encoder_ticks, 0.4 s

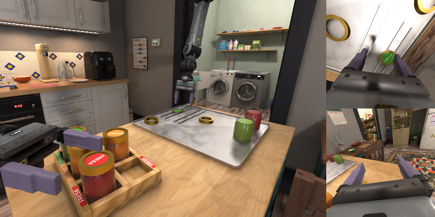R joints 23 29 -70 58 18 34 -135, 544 -106 172, 66 74 -10, 75 -66 0, 94. L joints 38 80 -128 99 3 -9 -139, 83 468 78, 4 -14 -99, -82 -58 5, 76. Torso joints 723. Base. Camera 809 -109 330, -81 50 -30, 52 86 1
2314,2380,1247,2712,2253,2430,513,94,2475,2959,596,3179,2083,1942,465,76,723,0,0,2048

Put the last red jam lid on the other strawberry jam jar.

2313,2378,1247,2707,2254,2432,513,94,2324,2950,645,3003,2188,2110,398,76,725,0,0,2048
